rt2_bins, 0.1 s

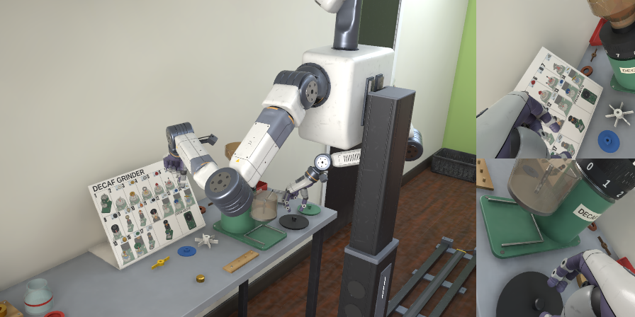R 302 -203 70, 0 0 -100, 77 64 0, 34, tips 15 22 124, 24 71 126, 6 71 125, -10 40 66, -22 39 60. L 442 292 304, 0 -1 -100, -80 59 -1, 17, tips 15 -25 125, 15 -69 126, 7 -44 74, -10 -40 66, -22 -39 59. Base. Camera -642 1353 961, 58 -73 -36, -77 -63 3

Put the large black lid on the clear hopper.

0 128 128 126 128 128 128 164 128 128 128 128 128 128 128 128 128 128 128 128 128 128 128 128 133 126 128 128 129 210 128 128 128 128 128 128 128 128 128 128 128 128 128 128 128 128 128 128
